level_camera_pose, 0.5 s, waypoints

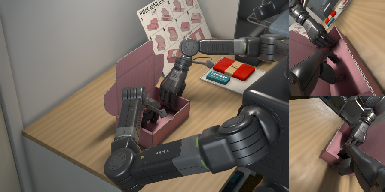R 122 1011 1326, 2 100 4, -60 4 -80, 4, tips 17 39 123, 20 57 124, 4 58 123, -12 64 120, -27 63 109. L 19 1026 1225, -11 99 9, -55 2 -84, 47, tips 17 -16 124, 23 -78 126, 7 -78 125, -10 -40 66, -21 -39 60. Base. Camera 1044, 0 59 81, 100 0 0
R530753581502600504440504420004t500500500i500500500m500500500r500500500l500500500 L505756556489599509445502416047t500500500i500500500m500500500r500500500l500500500 B500500500

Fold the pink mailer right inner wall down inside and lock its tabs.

R530756581498600497440497420000t500524489i500486495m501495497r500499500l500497500 L505760555489599508446500416048t502499500i501495501
